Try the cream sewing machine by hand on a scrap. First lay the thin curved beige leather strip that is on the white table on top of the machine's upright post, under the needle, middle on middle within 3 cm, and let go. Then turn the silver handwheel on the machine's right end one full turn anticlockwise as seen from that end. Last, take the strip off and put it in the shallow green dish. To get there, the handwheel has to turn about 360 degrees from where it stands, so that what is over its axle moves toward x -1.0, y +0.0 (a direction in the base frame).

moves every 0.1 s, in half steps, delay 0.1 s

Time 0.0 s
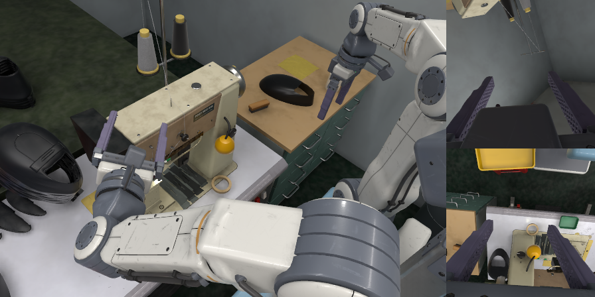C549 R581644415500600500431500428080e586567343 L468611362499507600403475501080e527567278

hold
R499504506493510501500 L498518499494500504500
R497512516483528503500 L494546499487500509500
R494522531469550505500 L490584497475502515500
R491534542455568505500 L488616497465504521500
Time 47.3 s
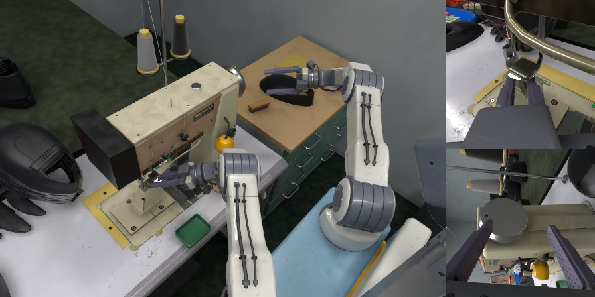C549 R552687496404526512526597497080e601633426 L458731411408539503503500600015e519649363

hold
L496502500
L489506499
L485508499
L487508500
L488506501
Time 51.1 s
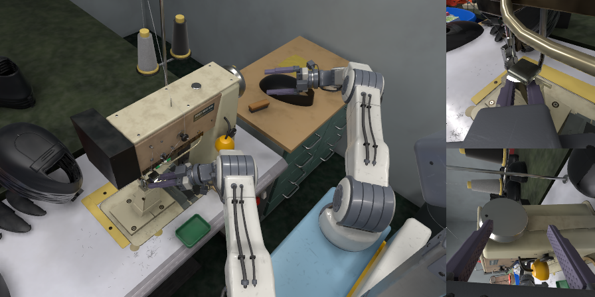C549 R552687496404526512526597497080e601633426 L456732411408539503503500600015e517651362

hold
L500500500500500500497
hold
L501500498500500500506
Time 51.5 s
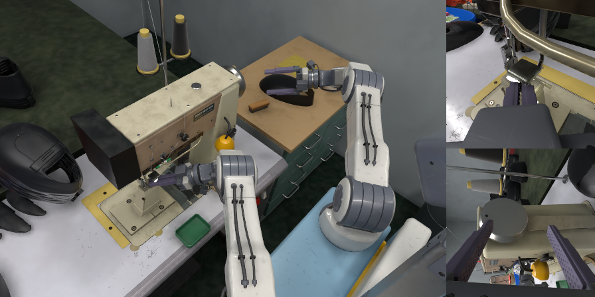C549 R552687496404526512526597497080e601633426 L456732411408539503503500600002e517651362

hold
hold
L500500500
hold
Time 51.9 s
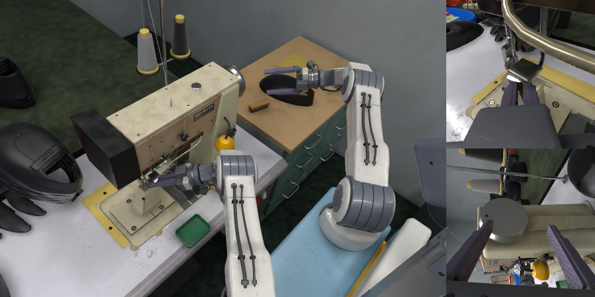C549 R552687496404526512526597497080e601633426 L456732411408539503503500600006e517651362

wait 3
L502498501
L504496500
L512492499
L518490500
L516492499
hold
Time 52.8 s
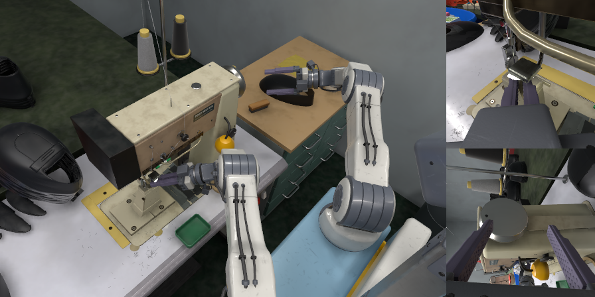C549 R552687496404526512526597497080e601633426 L458731411408539503503500600006e518650363

hold
hold
hold
L522494500493502501500
L545488499485506504500
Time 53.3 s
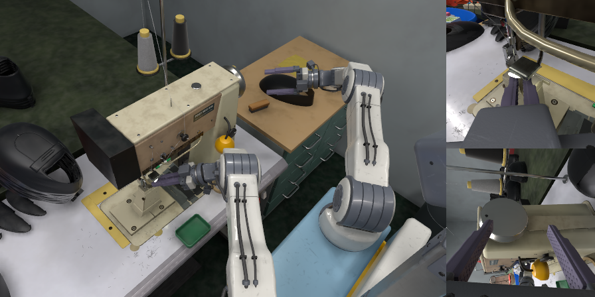C549 R552687496404526512526597497080e601633426 L459731411408539503503500600006e519649363

L566486501471512506500
L571486500455518510500
L563494503437524512500
L550500506422528514500
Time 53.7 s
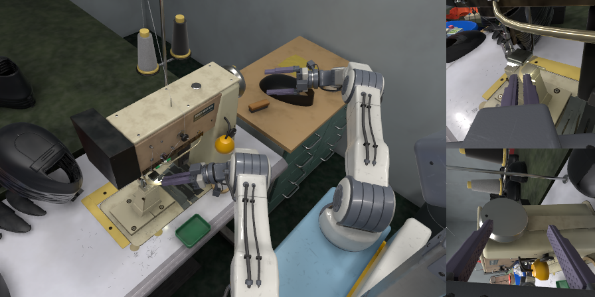C549 R552687496404526512526597497080e601633426 L469729411407536503511521597006e526650362

L536506508411530515500
L526508510406532515500
L519510511403530513500
L518510513403530513517
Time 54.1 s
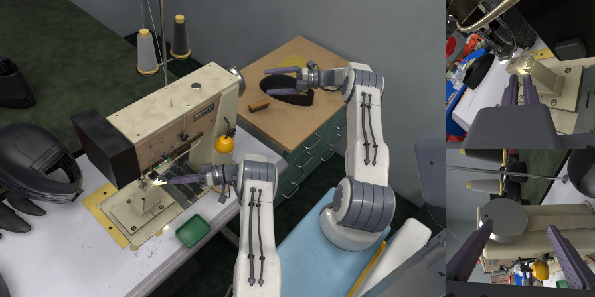C549 R552687496404526512526597497080e601633426 L474730413404530503522565572006e530657362

L516512512403528513500
L516512512403528513500
L515512510407524513500
L514510509416520513500
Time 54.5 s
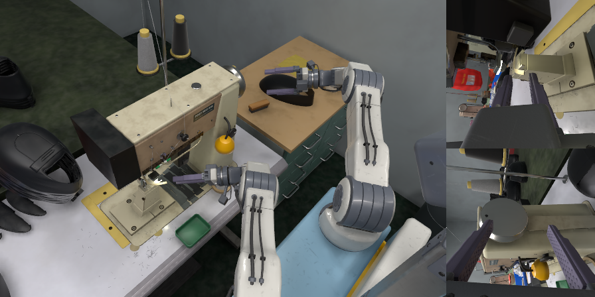C549 R552687496404526512526597497080e601633426 L477732414403525503524591532023e532663361

L510506507440514509500
hold
hold
hold
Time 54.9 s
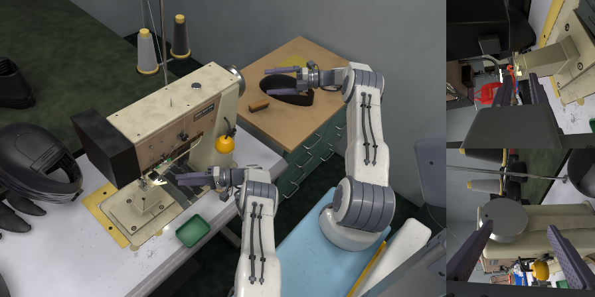C549 R552687496404526512526597497080e601633426 L478733415402521503521598500023e533671359

L500500500
hold
L496502498
L483504494499500506500
L467508491501500512500
L452510488499500515500
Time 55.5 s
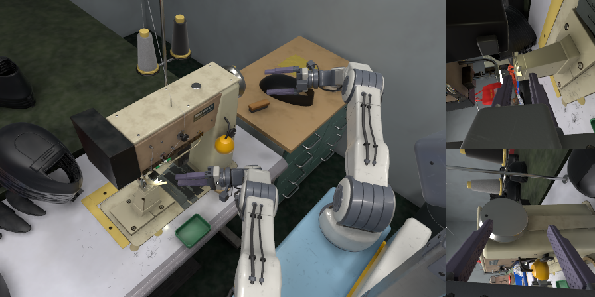C549 R552687496404526512526597497080e601633426 L477733415402520503520598499023e532673359

L447510490500500513500
L451506492
L457504493
L472500498501500503500
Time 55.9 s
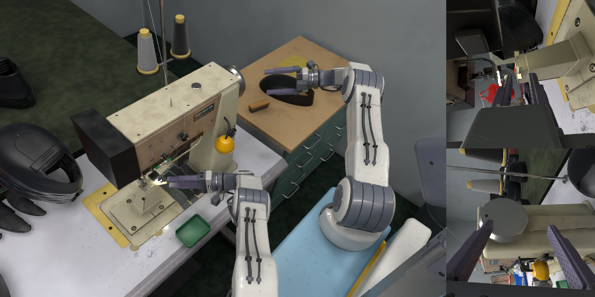C549 R552687496404526512526597497080e601633426 L469734414401513503513599499023e528677358

hold
L494500499
hold
hold
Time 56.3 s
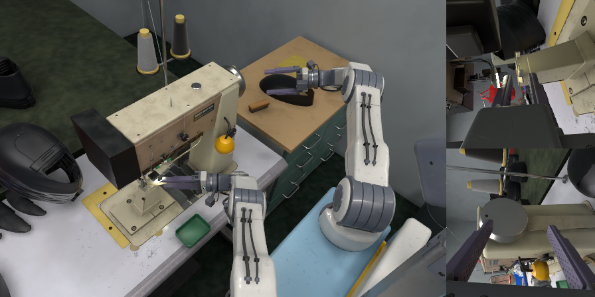C549 R552687496404526512526597497080e601633426 L466734413401512502512599500023e526677358

L500500500500500500476
hold
hold
hold
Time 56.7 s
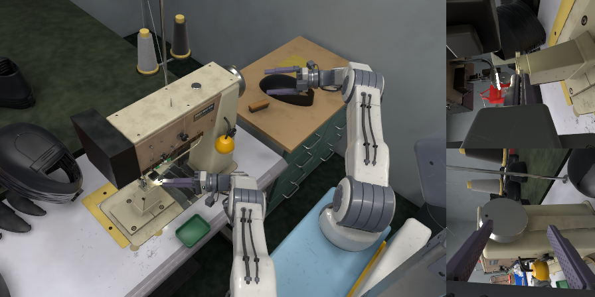C549 R552687496404526512526597497080e601633426 L466734413401512502512599500001e526677358

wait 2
L518492491499500497500
L536484480500500491500
L557478465501496480500
L566480450500490467500
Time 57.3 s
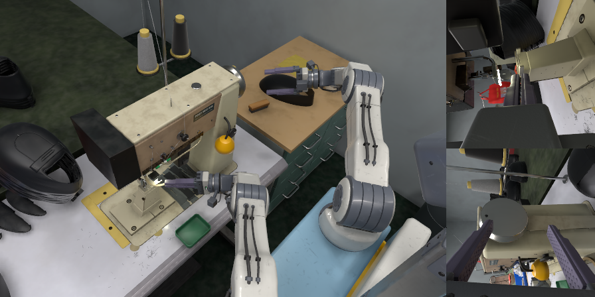C549 R552687496404526512526597497080e601633426 L470733412401514503514599500001e528673359

L569488440500482453500
L567496434501478443500
L560508435503472437500
L553518441506470436500
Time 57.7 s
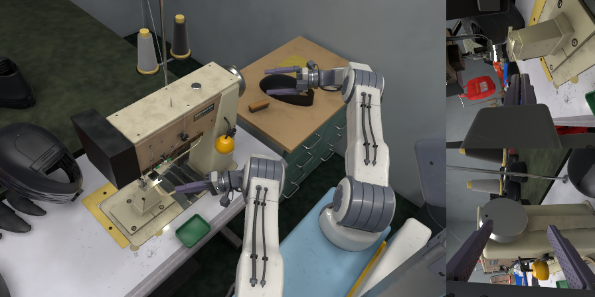C549 R552687496404526512526597497080e601633426 L480732403407537495537593502001e533652362

L545530444509468435500
L538536447512468437500
L533540449514468438500
L530538455514468442500
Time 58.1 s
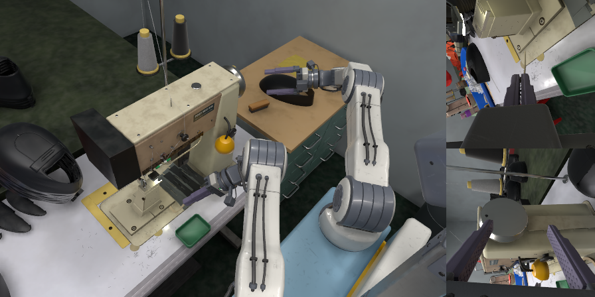C549 R552687496404526512526597497080e601633426 L487737393430569484567572517001e528633361

L525534461515472450500
L522528468513476460500
L515518478508484473500
L508510488505492485500
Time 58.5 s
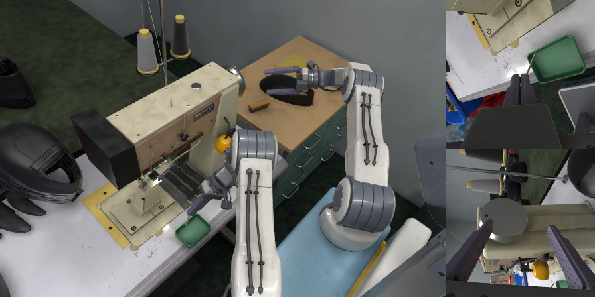C549 R552687496404526512526597497080e601633426 L491741388449584481579554530001e523627360

hold
hold
hold
hold
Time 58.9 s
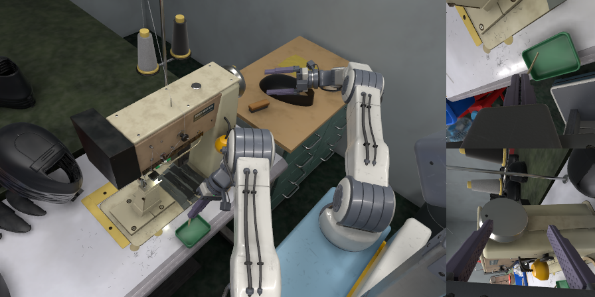C549 R552687496404526512526597497080e601633426 L491742387454587481580550533001e521625359

hold
hold
hold
hold
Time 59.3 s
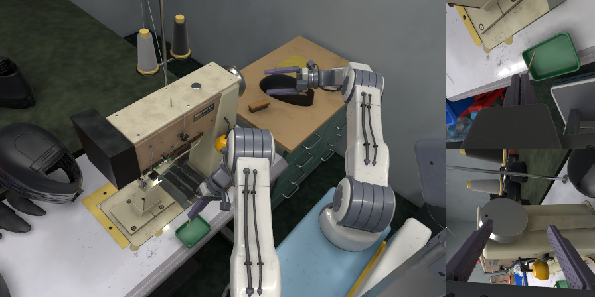C549 R552687496404526512526597497080e601633426 L491742387454587481580550533001e521625359

hold
hold
hold
hold
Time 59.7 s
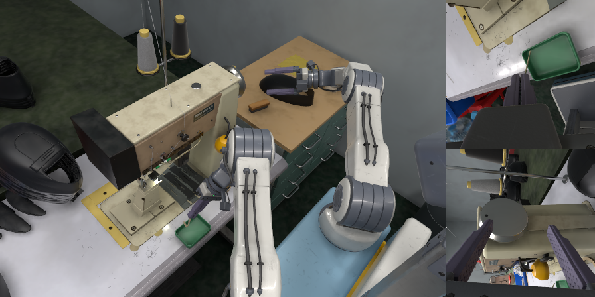C549 R552687496404526512526597497080e601633426 L491742387454587481580550533001e521625359

hold
hold
hold
hold
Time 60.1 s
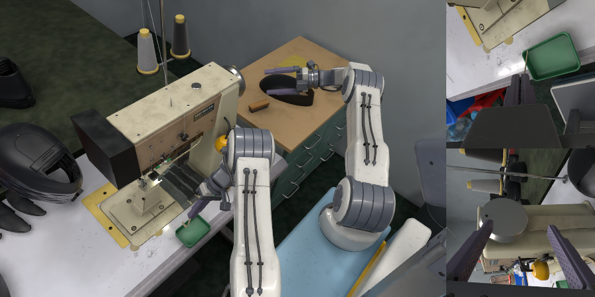C549 R552687496404526512526597497080e601633426 L491742387454587481580550533001e521625359

L501518483500492500500
L504538469500486500500
L504560464500482500500
L505568471500484500500
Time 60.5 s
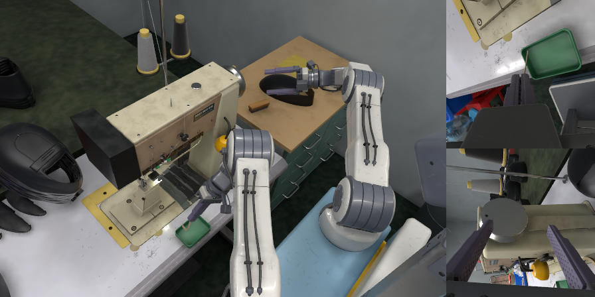C549 R552687496404526512526597497080e601633426 L492747383455586478578550537001e521628360

L512566493
L522558510501494498500
L530550525502496496500
L532548531503498493500
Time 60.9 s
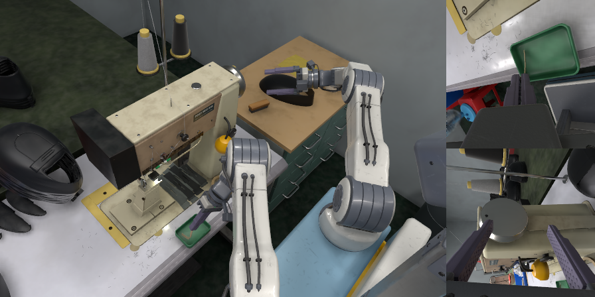C549 R552687496404526512526597497080e601633426 L494756383456587476576550541001e522636361

L529548532505500489500
L525550527507500490500
L520550523507500490500
L516546519506500492500
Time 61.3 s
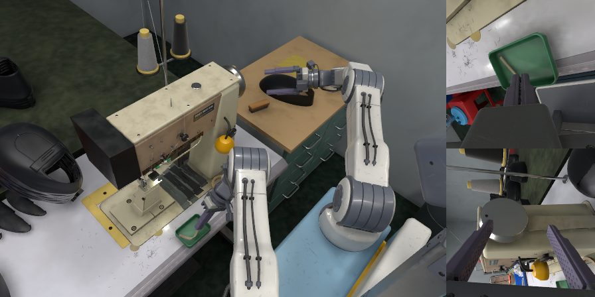C549 R552687496404526512526597497080e601633426 L498763388460589478578546542001e523644362

L510532511
hold
hold
hold
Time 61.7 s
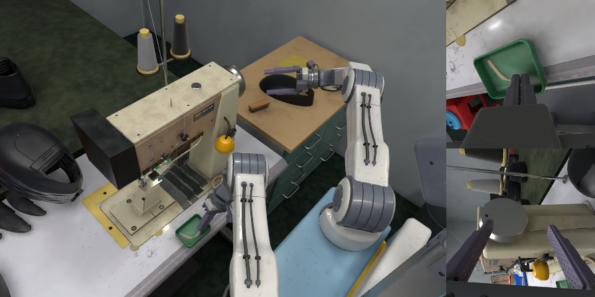C549 R552687496404526512526597497080e601633426 L500768390462590480580543543001e523649363

hold
L500500500500500500513
hold
hold
hold
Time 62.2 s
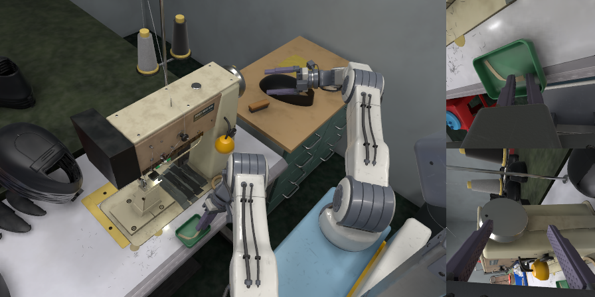C549 R552687496404526512526597497080e601633426 L500768390462591480580543543014e523649363

L500498500
L504482502
L507464503
L513446506499502502500
L516436508497506505500
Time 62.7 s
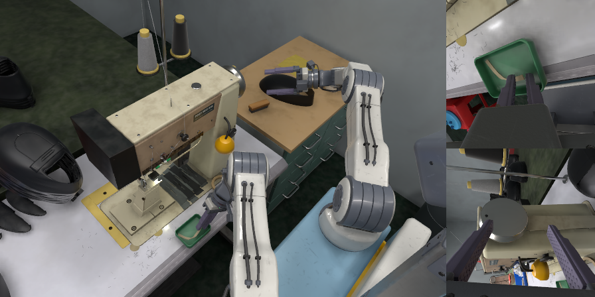C549 R552687496404526512526597497080e601633426 L500766390462591480580543543014e523647363

L520428509494508508500
L521420512495510511500
L523410513494510513500
L523404513494510513540
